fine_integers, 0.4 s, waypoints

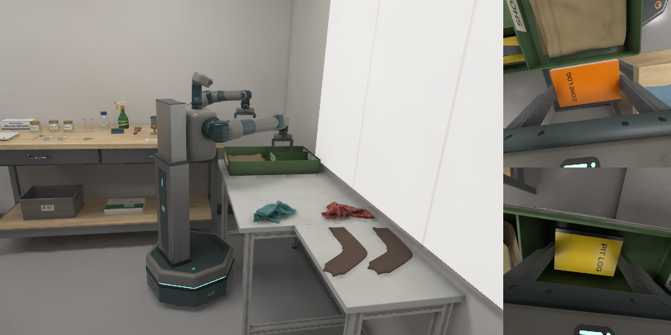R 759 3 822, 0 0 -100, 90 -43 0, 124. L 552 204 997, 0 0 -100, -90 43 0, 124. Base. Camera -902 -1870 1536, 57 76 -31, 81 -58 4
75934,347,82185,26518,16795,-14,12416,55228,20387,99746,-16811,26529,7,12426,0,0,0

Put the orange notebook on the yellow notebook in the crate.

75932,283,80608,26525,16795,4,11200,55209,20399,99767,-16812,26527,10,11200,6,12,3
